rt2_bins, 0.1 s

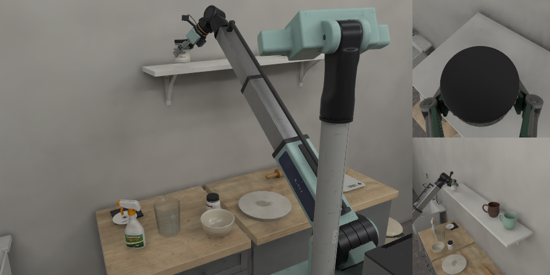R 932 131 784, 59 50 -64, 65 -76 0, 70. Camera -485 629 890, 87 -37 -33, -41 -91 -5

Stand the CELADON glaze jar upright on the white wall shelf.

0 128 128 126 128 128 127 95
